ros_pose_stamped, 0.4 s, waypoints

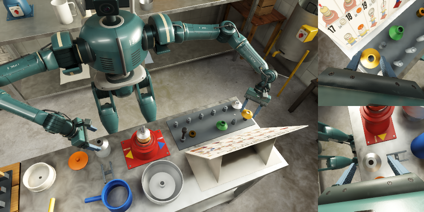R 347 -201 120, 1 49 -87, 100 0 0, 92. L 431 554 64, 27 -40 -88, -81 -58 1, 54. Base. Camera 844 -93 926, -57 21 -80, 35 94 1
right_pose: {position: {x: 0.3474, y: -0.2007, z: 0.1201}, orientation: {x: -0.685, y: -0.682, z: -0.183, w: 0.179}}
right_gripper: {position: 0.0918}
left_pose: {position: {x: 0.4307, y: 0.5541, z: 0.0642}, orientation: {x: 0.862, y: -0.442, z: 0.219, w: 0.117}}
left_gripper: {position: 0.0540}
base: {forward: 0.0000, left: 0.0000, turn_left: 0.000}

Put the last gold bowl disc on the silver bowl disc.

right_pose: {position: {x: 0.3474, y: -0.2008, z: 0.1201}, orientation: {x: -0.685, y: -0.682, z: -0.183, w: 0.179}}
left_pose: {position: {x: 0.4253, y: 0.4096, z: 0.1194}, orientation: {x: 0.822, y: -0.511, z: 0.213, w: 0.136}}
left_gripper: {position: 0.0450}
base: {forward: -0.0001, left: 0.0000, turn_left: 0.000}
